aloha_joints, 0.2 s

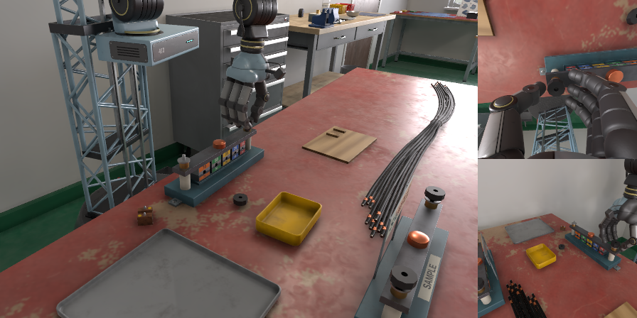R joints 18 30 -7 125 1 26 87, 530 -226 119, -2 -5 -100, -38 -92 5, 40, tips 0 -34 176, 30 29 178, 0 29 178, -30 29 178. Torso joints 491. Camera 812 -1106 477, -29 84 -47, 94 34 3
[0.319, 0.520, -0.119, 2.180, 0.015, 0.448, 1.525, 0.26, 0.000, -0.034, 0.176, 0.030, 0.029, 0.178, 0.000, 0.029, 0.178, -0.030, 0.029, 0.178, 0.491]

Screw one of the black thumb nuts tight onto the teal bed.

[0.446, 0.510, 0.024, 2.195, -0.128, 0.418, 1.181, 0.28, 0.000, -0.034, 0.176, 0.030, 0.031, 0.178, 0.000, 0.032, 0.178, -0.030, 0.031, 0.178, 0.490]
